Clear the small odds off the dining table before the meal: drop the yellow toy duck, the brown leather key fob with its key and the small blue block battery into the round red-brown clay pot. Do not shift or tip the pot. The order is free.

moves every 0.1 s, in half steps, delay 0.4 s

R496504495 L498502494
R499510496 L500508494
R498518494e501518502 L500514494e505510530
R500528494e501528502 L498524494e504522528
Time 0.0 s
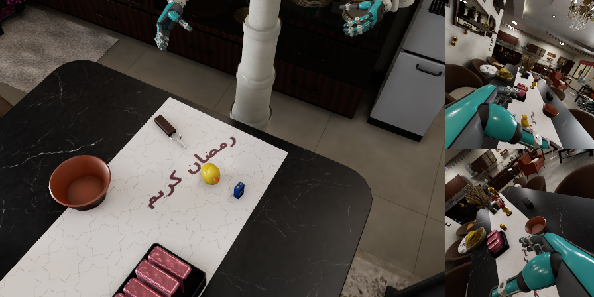C553 R476657447543521412415542469063t510492581i514569582m503570583r492570580l481569568e449602484 L575648457403525504505503600063t510508581i514431582m503430583r492430580l481431568e600643521

R500536494e501536502 L498536494e505532530
R498544494e501544502 L498544494e504538528
R498554494e501552502 L500552494e504542528
R499560496e501558502 L500556494e503544526
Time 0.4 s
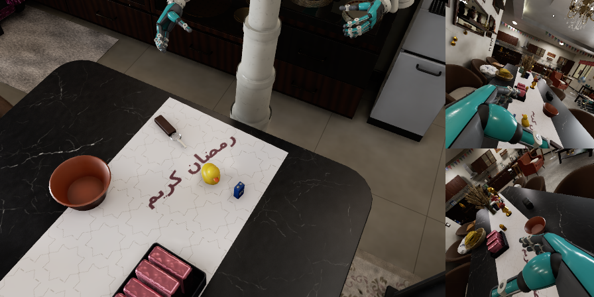C553 R476659447543521412415542468063t510492581i514569582m503570583r492570580l481569568e449603484 L575649457403525504505503600063t510508581i514431582m503430583r492430580l481431568e600644521

R499554496e501552502 L500552494e504544528
R498552494e501550502 L498550494e504542528
R498546494e501546502 L498544494e506540528
R499546496e501546502 L500544494e506540528
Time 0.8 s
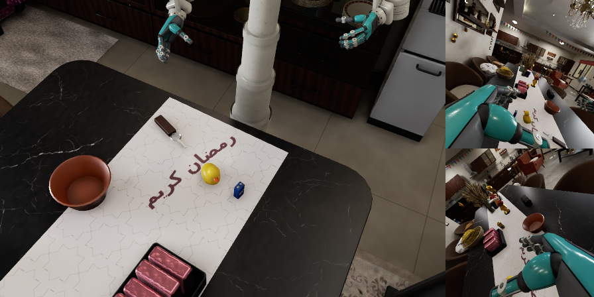C553 R476668447543521412415542468063t510492581i514569582m503570583r492570580l481569568e449611483 L575659457403525504505503600063t510508581i514431582m503430583r492430580l481431568e599652521

R499548496e501546502 L500546494e505540526
R498548494e501546502 L498546494e505540526
R498546494e501544502 L498542494e506540528
R499548496e501546502 L498544494e505540526
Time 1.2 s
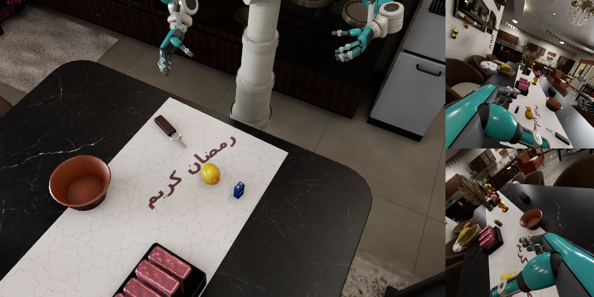C553 R476677447543521412415542468063t510492581i514569582m503570583r492570580l481569568e449621483 L575668457403525504505503600063t510508581i514431582m503430583r492430580l481431568e599661521

R499546496e501544502 L498544494e505540526
R498544494e500542500 L500542494e507540525
R498546494e500544500 L500544496e507540525
R499548496e501546502 L499546496e505540526
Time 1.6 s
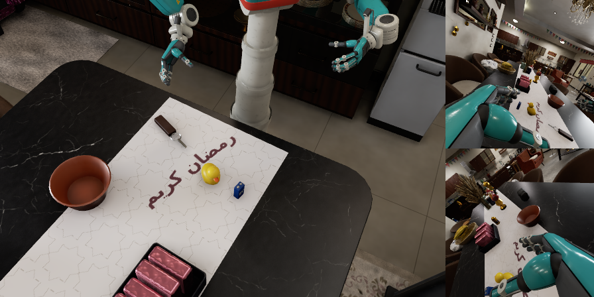C553 R476686447543521412415542468063t510492581i514569582m503570583r492570580l481569568e449630483 L575677457403525504505503600063t510508581i514431582m503430583r492430580l481431568e599670521

R499548496e501546502 L498546494e505540526
R497546497e501544502 L498544494e505540524
R499544496e500542500 L498542494e505540526
R499546496e500544500 L499544496e505540526
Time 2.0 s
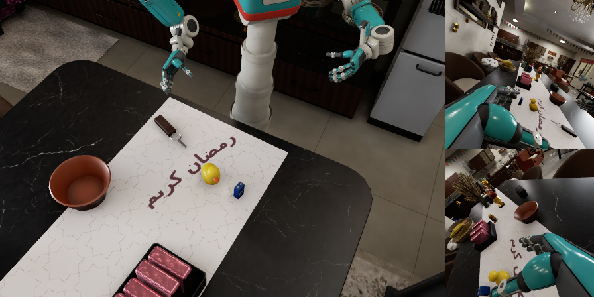C553 R476696447543521412415542468063t510492581i514569582m503570583r492570580l481569568e449641482 L575687457403525504505503600063t510508581i514431582m503430583r492430580l481431568e599681521

R498546494e500544500 L500546496e505540524
R498546494e500544500 L500544494e505540524
R499542496e500542500 L498540494e506540523
R499536496e499536498 L499534496e509538524
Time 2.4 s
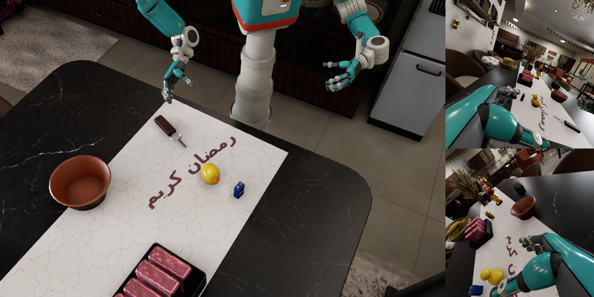C553 R476704447543521412415542468063t510492581i514569582m503570583r492570580l481569568e449647482 L575694457403525504505503600063t510508581i514431582m503430583r492430580l481431568e599688521

R499526496e499526498 L499524496e509528524
R499516496 Le506514523
L498506494
hold
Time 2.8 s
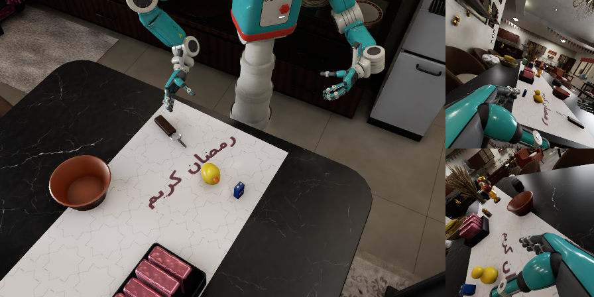C553 R476713447543521412415542468063t510492581i514569582m503570583r492570580l481569568e449657481 L575703457403525504505503600063t510508581i514431582m503430583r492430580l481431568e599699522

hold
hold
R498506494
Rr500498500
Ri501500500m501500500r500485499l501492503
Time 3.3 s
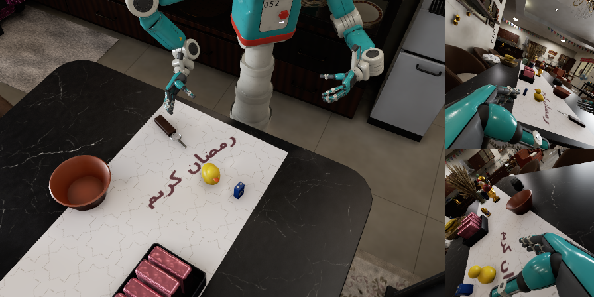C553 R476714447543521412415542468063t510492581i514569582m503570583r492570580l481569568e449658481 L575704457403525504505503600063t510508581i514431582m503430583r492430580l481431568e599701522

Rr501462487l503472502
Ri502500500m501500500r501460471l505458487
Rm501500500r501473466l504466471
Rr501491475l502483472
Rr501499491l500499483
Rl500500495
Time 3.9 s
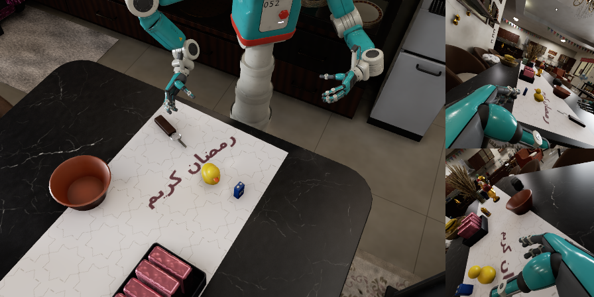C553 R476714447543521412415542468063t510492581i515569582m503570583r492544576l483551572e449658481 L575705457403525504505503600063t510508581i514431582m503430583r492430580l481431568e599701522

Rr500500499
R500508496500502494500r500500498l500500498
R506510493500506483500
R511512490500514470500
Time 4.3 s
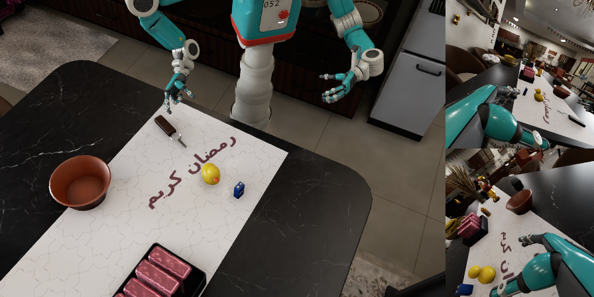C553 R476714447543521412415542468063t510492581i516569582m504570583r494526546l486526542e449658481 L575705457403525504505503600063t510508581i514431582m503430583r492430580l481431568e599701522

R517514487497522456500
R522518485495528440500e503538509
R526522484496536427500e504544516
R526524484496544414500e508550521 L499504496
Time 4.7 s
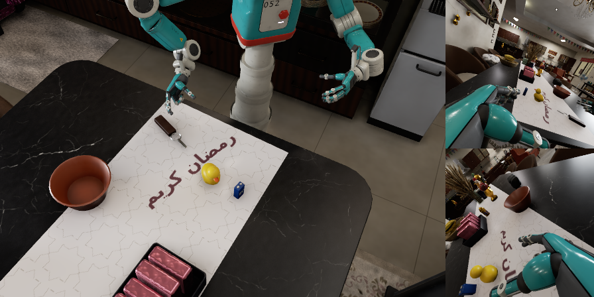C553 R477714447542518411418549471063t510492581i516569582m504570583r494526544l486526540e450659481 L575705457403525504505503600063t510508581i514431582m503430583r492430580l481431568e599701522

R528524483494554404500e509554524
R526524484495564393500e513558529
R522526485494572385500e515558535
R519528489492580381500e518558542
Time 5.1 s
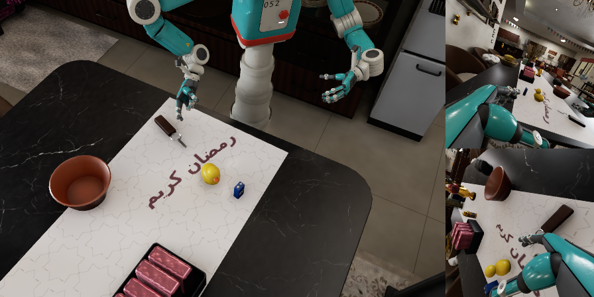C553 R483717444518496402451586488063t510492581i516569582m504570583r494526544l486526540e451668483 L575705457403525504505503600063t510508581i514431582m503430583r492430580l481431568e599701522

R514528491493588377500e522558549
R508528493492596373500e525554555
R503526497490604374500e527548561
R495524498488608376500
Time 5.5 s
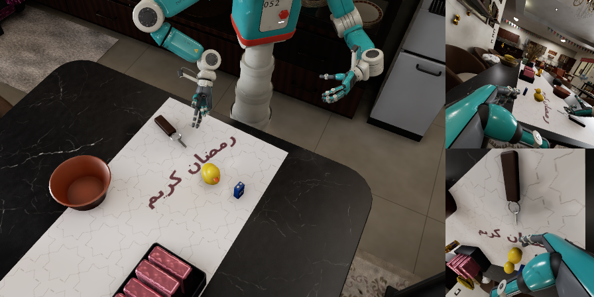C553 R486721442470496405516598491063t510492581i516569582m504570583r494526544l486526540e453676486 L575705457403525504505503600063t510508581i514431582m503430583r492430580l481431568e599701522

R487520500485612380500
R477516502484616387500e534532575
R467512504482616394500e534522575
R460508506479612401500e535514577
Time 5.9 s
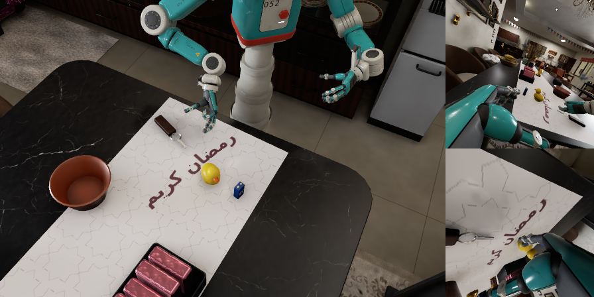C553 R487727443428542445569551449063t510492581i516569582m504570583r494526544l486526540e457686495 L575705457403525504505503600063t510508581i514431582m503430583r492430580l481431568e599701522

R451506512476608413500e537508578
R444502516478602423500e538504575
R441500520477596432500e539498571
R441498520477586443500e538494567
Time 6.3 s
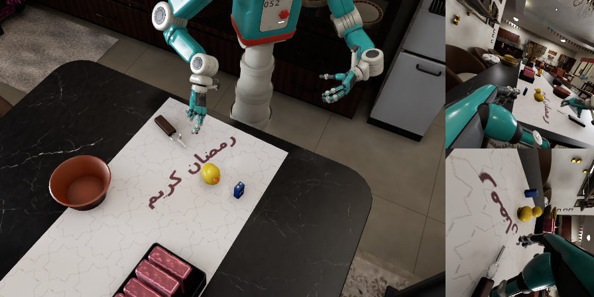C553 R483730445459590488521497402063t510492581i516569582m504570583r494526544l486526540e463693507 L575705457403525504505503600063t510508581i514431582m503430583r492430580l481431568e599701522

R446498522479574454500e535492562
R453498522481562465500e534490558
R460498519484548474500e531488550
R471500513489534481500e529488543
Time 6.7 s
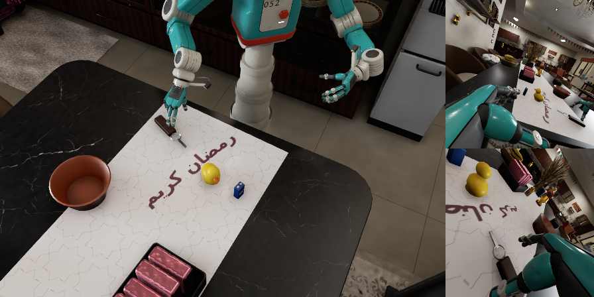C553 R472730450504599485446490417063t510492581i516569582m504570583r494526544l486526540e469694518 L575705457403525504505503600063t510508581i514431582m503430583r492430580l481431568e599701522

R483504506494520489500e524490536
R492506501498508494500
hold
R499506496500500500500
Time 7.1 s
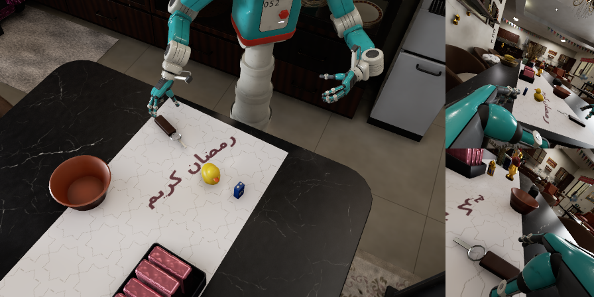C553 R463728455518592466414499450063t510492581i516569582m504570583r494526544l486526540e474693525 L575705457403525504505503600063t510508581i514431582m503430583r492430580l481431568e599701522

hold
hold
R499520492t500507501i500493501m500489500e510492522
R501536487e508494516
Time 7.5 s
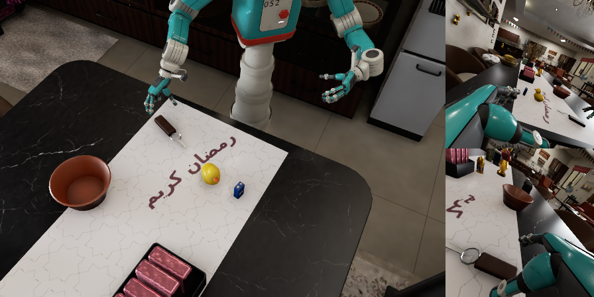C553 R462728455519591464412500453063t510492581i516569582m504570583r494526544l486526540e474693526 L575705457403525504505503600063t510508581i514431582m503430583r492430580l481431568e599701522

R503546484m500494500e515502512
R505550483t500504500i500496500m500497500
R503548486t500504500i500497500
R504542488t500504500i500497500m500498500
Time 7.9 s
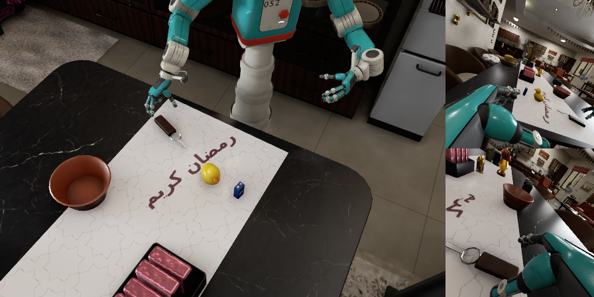C553 R462730454519591464412500453060t510495582i516566583m504565583r494526544l486526540e474693525 L575705457403525504505503600063t510508581i514431582m503430583r492430580l481431568e599701522

R502536489t500510500i499497500m500495499r500500499l500500499
R501528491t500501500i500499500m500499500l501500500e510498516
R500518494t500514499i499494500m500493499l500500499e506492521
Rt500497500i500500499m500502501l501500500e509492524
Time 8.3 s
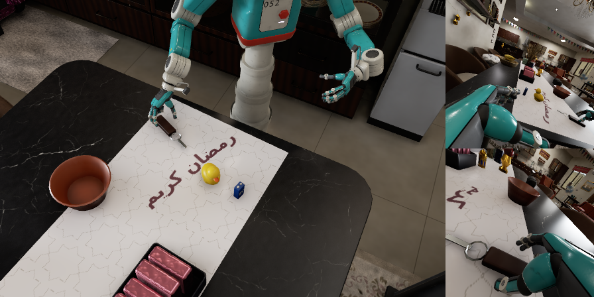C553 R463738452519591464412500453048t510501582i516560583m504559583r494526544l486526540e475696522 L575705457403525504505503600063t510508581i514431582m503430583r492430580l481431568e599701522

Rm500502500r500500501
Rt500492500l500500501
hold
hold
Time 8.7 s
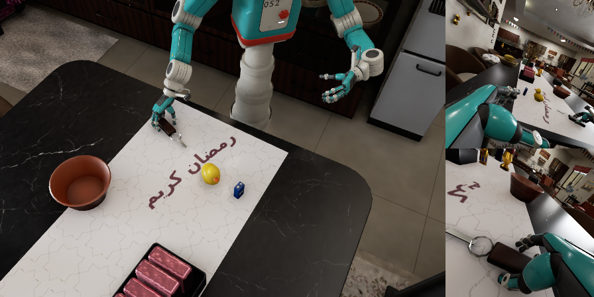C553 R464742451519591464412500453036t510510582i515556583m504555582r494526543l486526539e476698520 L575705457403525504505503600063t510508581i514431582m503430583r492430580l481431568e599701522

Ri500500501
R498508494
R495510493
R496510495
R499508496
hold
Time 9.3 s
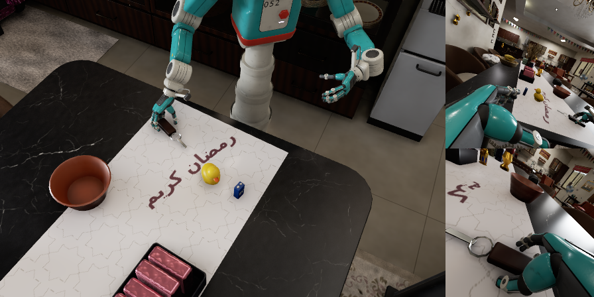C553 R464742451519591464412500453045t510503582i515558582m504558583r494526544l486526540e476698520 L575705457403525504505503600063t510508581i514431582m503430583r492430580l481431568e599701522

hold
Rt500504500i500497500m500495500
hold
Rt500504500m500495500
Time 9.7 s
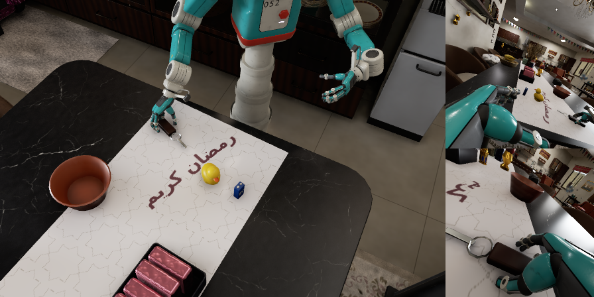C553 R464743451519591464412500453045t510503582i515558583m504559583r494526544l486526540e476698519 L575705457403525504505503600063t510508581i514431582m503430583r492430580l481431568e599701522

Rt500504500i500497500m500495500
Rt500504500i500496500m500495500
Rt500504500m500495500
Rt500504500i500496500m500495500
Rt500504500i500495500m500495500
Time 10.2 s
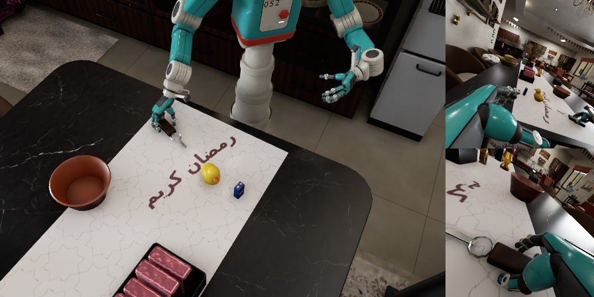C553 R464743451519591464412500453038t510507582i515555583m504554583r494526544l486526540e476698519 L575705457403525504505503600063t510508581i514431582m503430583r492430580l481431568e599701522

Rt500505500i500494500m500497500
Rt500500499i500494500m500501500
Rt500499500i500493500m500501500
Rt500505499i500497499m500498499
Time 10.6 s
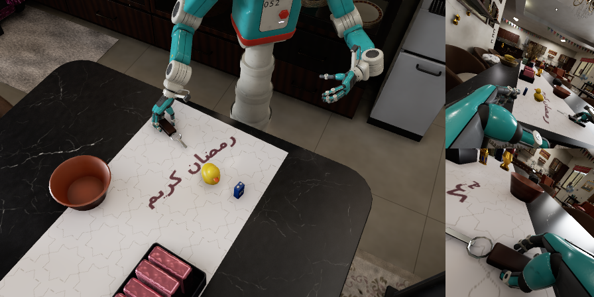C553 R464743451519591464412500453029t510511582i515551583m504549583r494526544l486526540e476698519 L575705457403525504505503600063t510508581i514431582m503430583r492430580l481431568e599701522

Rt501516497i500495498m499493498r500500499l500500499
Rt502526492i499491496m499489496r500500498l500500498
R499504496t503528491i498488496m499488496l501500498
R495490493t503526491i498487496r500500498
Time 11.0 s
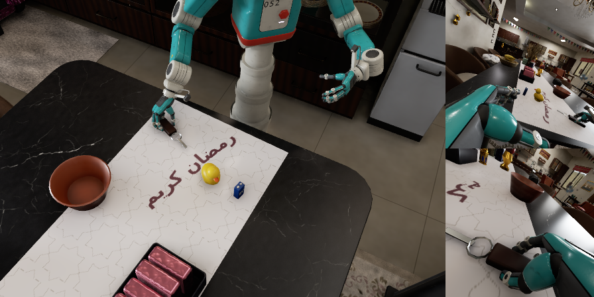C553 R464743451519591464412500453027t510510582i516545584m504549583r494526544l486526540e476698519 L575705457403525504505503600063t510508581i514431582m503430583r492430580l481431568e599701522

R491472488m500487496r500500498l501500498
R479460472500502500500t502525491i499486496
R466452455500504500500r500500498
R455450442497506499500
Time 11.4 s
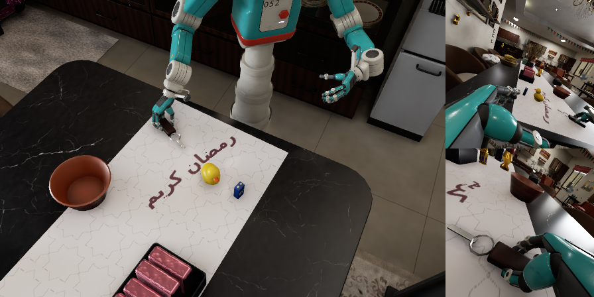C553 R464742451519591464412500453023t510513582i515546583m504547582r494526542l486526538e476698519 L575705457403525504505503600063t510508581i514431582m503430583r492430580l481431568e599701522

R450452435497508499500r500500498l500500498
R447456432493516498500
R444460429490522497500
R441468426489526498500
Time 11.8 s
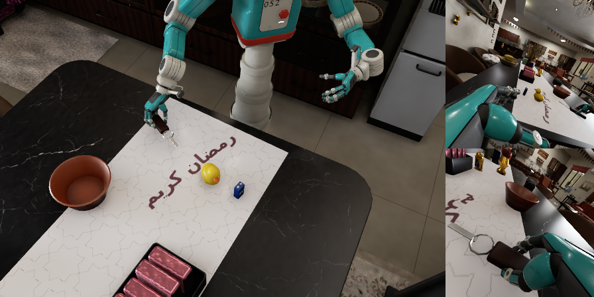C553 R457731443518591462410499456023t510513582i516545583m504547583r494526540l487526536e469696513 L575705457403525504505503600063t510508581i514431582m503430583r492430580l481431568e599701522

R443476425489526498500e495496451
R449486431491524499500e497494456
R457494441491520499500
R474500463493512498500
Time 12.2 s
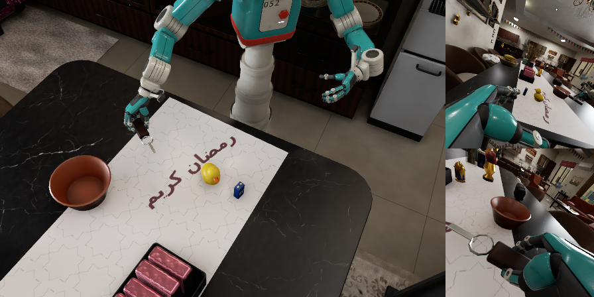C553 R447722430514588456406499467023t510513582i516545583m504547583r494526539l486526535e465695503 L575705457403525504505503600063t510508581i514431582m503430583r492430580l481431568e599701522

R489504481
hold
hold
hold
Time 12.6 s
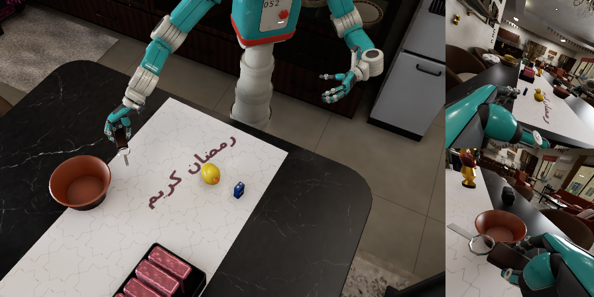C553 R438718418507585448401498483023t510513582i516545583m504547583r494526539l486526535e465693489 L575705457403525504505503600063t510508581i514431582m503430583r492430580l481431568e599701522

R490492484501502502500
R481478477499504503500
R470474464495504504500
R460478455494506507500
R459490453492506507500
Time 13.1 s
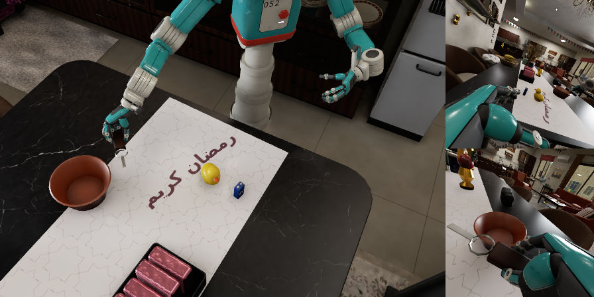C553 R437717418507585447401498484023t510513582i516545583m504547583r494526539l486526535e465693487 L575705457403525504505503600063t510508581i514431582m503430583r492430580l481431568e599701522

R463502458494504507500
R476506470497502503500
hold
hold
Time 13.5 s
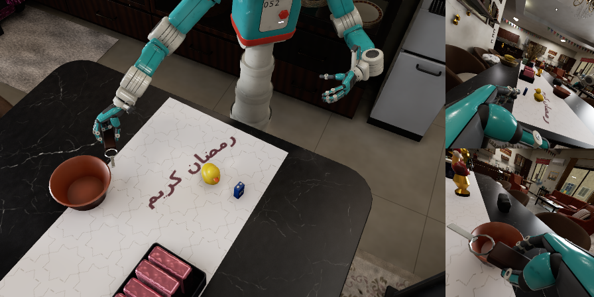C553 R432711413502583445401494488023t510513582i516545583m504547583r494526539l486526535e464689481 L575705457403525504505503600063t510508581i514431582m503430583r492430580l481431568e599701522

R496508489500500500500
hold
hold
hold
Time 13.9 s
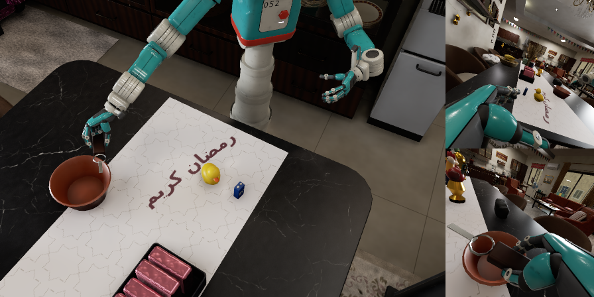C553 R427710408498581442401491490023t510513582i516545583m504547583r494526539l486526535e464687476 L575705457403525504505503600063t510508581i514431582m503430583r492430580l481431568e599701522

L498508494
Re491516527 L498512494e504508522
Re488522526 L499518496e506514521
R496506489e490526525 L500522496e506518521
Re490526525 L500526496e504520522
Re489530523 L498530494e504526522
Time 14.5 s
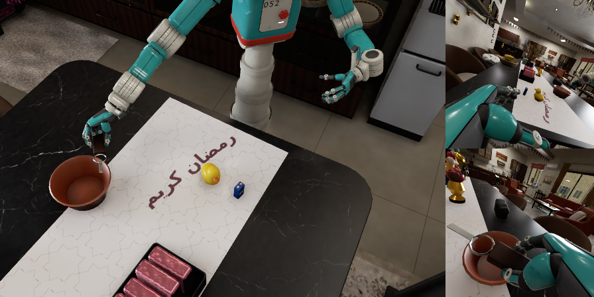C553 R427710409498581442401490490023t510513582i516545583m504547583r494526539l486526535e464687476 L575705457403525504505503600063t510508581i514431582m503430583r492430580l481431568e599701522

Re489532521 L498534494e504530522
R496504489e488534519 L499536496e506534521
Re487534517 L499540496e504536522
Re487536517 L499544496e503538520
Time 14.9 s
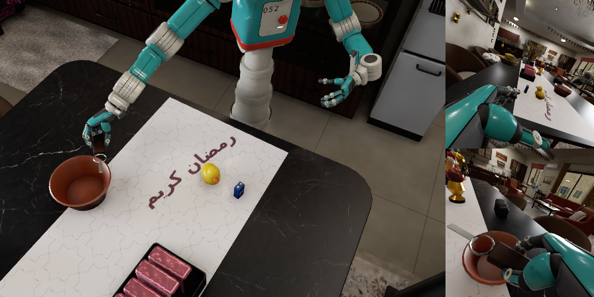C553 R427710409498581442401490490023t510513582i516545583m504547583r494526539l486526535e463690477 L575710457403525504505503600063t510508581i514431582m503430583r492430580l481431568e599705522

Re488536515 L498546494e503540520
R496504489e488536513 L498546494e505540519
Re489536510 L499546496e505540519
Re489534510 L499548496e503540520
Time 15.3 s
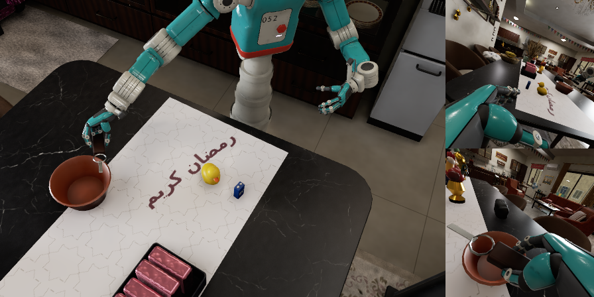C553 R427710409498581442401490490023t510513582i516545583m504547583r494526539l486526535e461695477 L575717457403525504505503600063t510508581i514431582m503430583r492430580l481431568e600713522

Rm499487495r500501499l500501500e490534508 L499548496e502540518
Re491532505 L499548496e502540518
Re491532505 L499548496e502540518
Re491530503 L499546496e504540518
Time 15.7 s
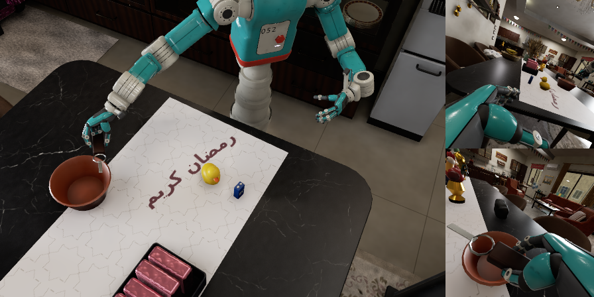C553 R427710409498581442401490490023t510513582i516545583m504547583r494526539l486526535e459701476 L575727457403525504505503600063t510508581i514431582m503430583r492430580l481431568e600722522

Re492530503 L499542496e506540517
Re492530501 L499540496e506538517
Re494528500 L499536496e506538517
Re494526500 L499534496e506534517
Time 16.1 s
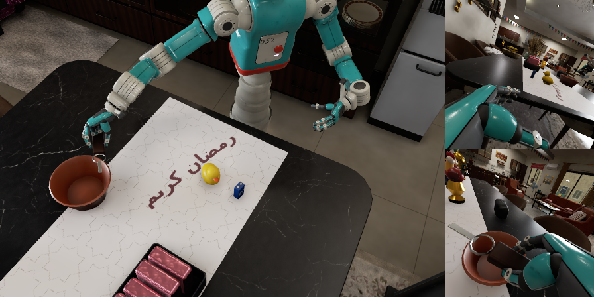C553 R427710408498581442401490490023t510513582i516545583m503547583r494527538l486527534e457706475 L575737457403525504505503600063t510508581i514431582m503430583r492430580l481431568e600731522

R498502490e496522501 L499530496e504526518
Re496518501 L499526496e502520516
Re499516503 L499522496e502516516
L499518496e504512516
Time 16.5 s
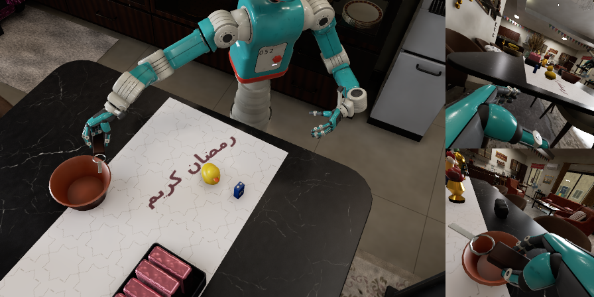C553 R427710408498581442401490490023t510513582i516545583m503547583r494527538l486527534e455710474 L575744457403525504505503600063t510508581i514431582m503430583r492430580l481431568e600740523

R498504488 L499512496
hold
hold
hold
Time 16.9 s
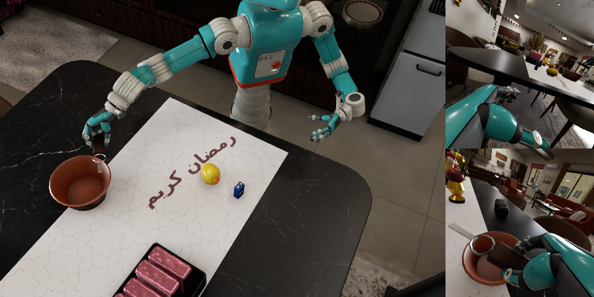C553 R427710409498581442401490490023t510513582i516545583m503547583r494527538l486527534e454713472 L575749457403525504505503600063t510508581i514431582m503430583r492430580l481431568e601746523

R484516474497502503500m500487494r499501499l500501499
R470528460494504507500
R465546451492506507500
R466562449494506507500
R472570453495504504500e513524489
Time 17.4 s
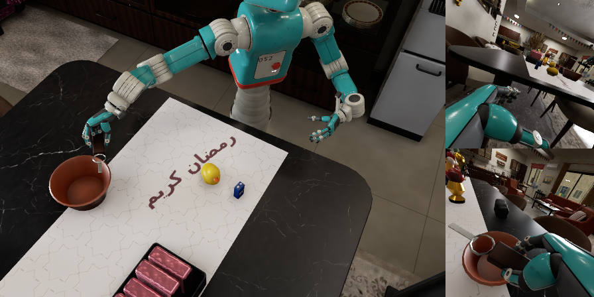C553 R427711408497581442401490490023t510513582i516545583m503547583r494527538l486527534e454713472 L575750457403525504505503600063t510508581i514431582m503430583r492430580l481431568e601746523

R479566461496502501500e516532492
R485556471498502501500e510526498
R488544479498502501500e501516508
R490540478m500489496r500501500
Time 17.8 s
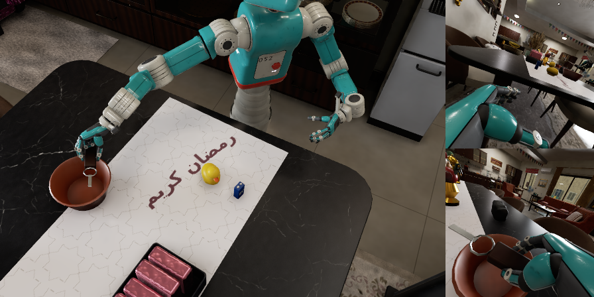C553 R421719402491578438401485495023t510513582i516545583m504546582r493528537l486528534e455713470 L575750457403525504505503600063t510508581i514431582m503430583r492430580l481431568e601746523

hold
R487512477502500499500e498512511 L495502491
Re493506515
R494492489498500501500t499522491i498486495
